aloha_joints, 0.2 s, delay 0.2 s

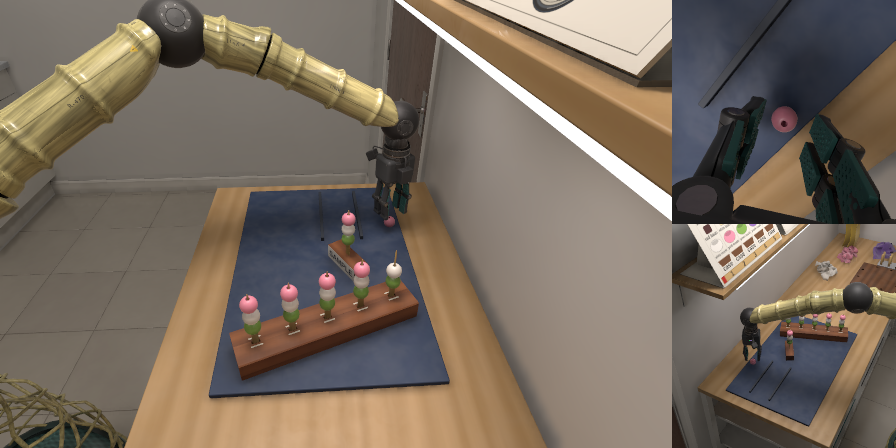R joints 119 21 -49 67 38 -62 71, 717 -810 74, 0 0 -100, 72 -69 -1, 46. Torso joints 610. Base. Camera -141 -918 647, 77 23 -59, 29 -96 0
[2.076, 0.360, -0.852, 1.169, 0.665, -1.084, 1.234, 0.41, 0.610, 0.000, 0.000, 0.000]

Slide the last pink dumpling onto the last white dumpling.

[2.071, 0.363, -0.846, 1.171, 0.669, -1.072, 1.232, 0.41, 0.610, 0.000, 0.000, 0.000]
